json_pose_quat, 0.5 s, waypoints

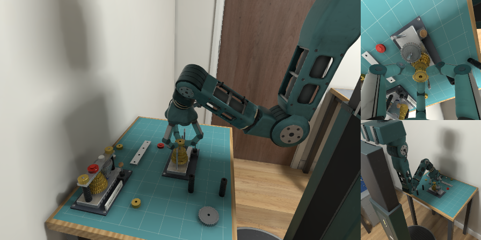R 385 -30 87, 0 0 -100, -50 87 0, 26, tips 0 -22 135, 18 10 135, -19 11 135. Base. Camera 287 497 461, 16 -87 -47, -98 -20 3
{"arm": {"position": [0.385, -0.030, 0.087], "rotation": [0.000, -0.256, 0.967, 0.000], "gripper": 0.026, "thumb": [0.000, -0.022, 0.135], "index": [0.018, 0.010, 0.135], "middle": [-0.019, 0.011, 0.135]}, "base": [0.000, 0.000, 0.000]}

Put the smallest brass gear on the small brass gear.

{"arm": {"position": [0.385, -0.030, 0.066], "rotation": [0.001, -0.256, 0.967, 0.000], "gripper": 0.012, "thumb": [0.000, -0.015, 0.131], "index": [0.007, 0.004, 0.128], "middle": [-0.008, 0.004, 0.128]}}
